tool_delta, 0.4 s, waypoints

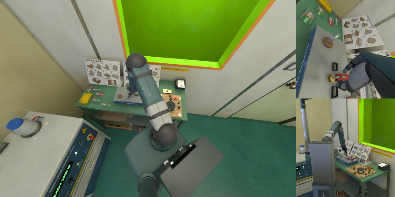R -166 826 634, 19 97 18, -70 0 71, 15, tips 16 26 125, 16 68 125, 6 44 72. Base. Head -35 56. Camera 1797, 0 83 56, 100 0 0

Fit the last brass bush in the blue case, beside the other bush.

R443445471504501513499t500500500i500499500m500499501 B500500500
